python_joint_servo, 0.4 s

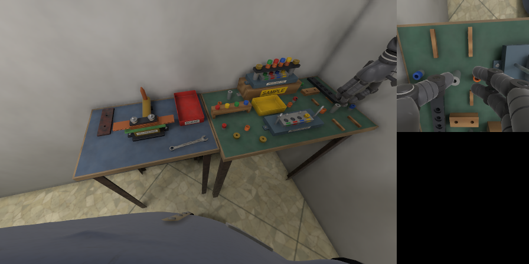R joints 122 52 -125 94 -79 15 16, 791 -489 108, 2 -3 -100, -37 93 -4, 29, tips 0 -27 177, 15 25 178, -15 25 178. Torso joints 548. Base. Camera 127 13 555, 57 16 -80, 27 -96 -1
arm.servo_j([2.126, 0.909, -2.189, 1.640, -1.387, 0.270, 0.274])
arm.gripper.move(0.029)
arm.move_thumb(0.000, -0.027, 0.177)
arm.move_index(0.015, 0.025, 0.178)
arm.move_middle(-0.015, 0.025, 0.178)
torso.move(0.548)
base.move(0.000, 0.000, 0.000)

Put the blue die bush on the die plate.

arm.servo_j([2.061, 0.897, -2.183, 1.489, -1.377, 0.237, 0.800])
